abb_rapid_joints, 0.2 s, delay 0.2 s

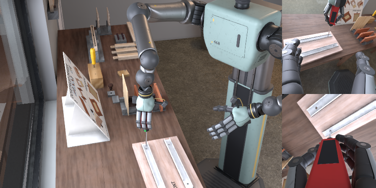R joints 104 14 -116 85 -69 16 126, 565 -70 173, -2 0 -100, 81 58 -2, 36, tips 0 -25 144, 23 24 147, 0 29 146, -23 27 147. L joints -17 47 24 138 -67 3 157, 419 187 250, 46 -75 -48, -81 -57 12, 126, tips 0 76 145, 23 -74 147, 0 -74 147, -23 -74 147. Torso joints 786. Base. Camera 1460 939 1204, -55 -63 -55, -75 66 -2
T_ROB_R: MoveAbsJ [104.4,14.0,-116.1,85.4,-68.9,16.5,125.6], vmax, fine, tool0;
T_ROB_R: g_MoveTo 36.3;
T_ROB_R: Set_thumb [0.0,-24.6,144.3];
T_ROB_R: Set_index [23.0,24.0,146.8];
T_ROB_R: Set_middle [0.0,29.4,145.9];
T_ROB_R: Set_ring [-23.0,27.5,146.6];
T_ROB_L: MoveAbsJ [-16.7,47.0,23.5,138.4,-66.5,2.7,157.0], vmax, fine, tool0;
T_ROB_L: g_MoveTo 126.1;
T_ROB_L: Set_thumb [0.0,75.7,144.9];
T_ROB_L: Set_index [23.0,-74.1,146.5];
T_ROB_L: Set_middle [0.0,-74.1,146.5];
T_ROB_L: Set_ring [-23.0,-74.1,146.5];
Set_torso [785.5];
Set_base [0.0,0.0,0.0];

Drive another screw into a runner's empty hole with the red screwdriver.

T_ROB_R: MoveAbsJ [104.2,13.9,-116.1,85.4,-68.8,16.2,125.7], vmax, fine, tool0;
T_ROB_R: g_MoveTo 21.1;
T_ROB_R: Set_thumb [0.0,6.4,130.2];
T_ROB_R: Set_index [23.0,4.1,140.0];
T_ROB_R: Set_middle [0.0,18.6,143.2];
T_ROB_R: Set_ring [-23.0,8.5,141.4];
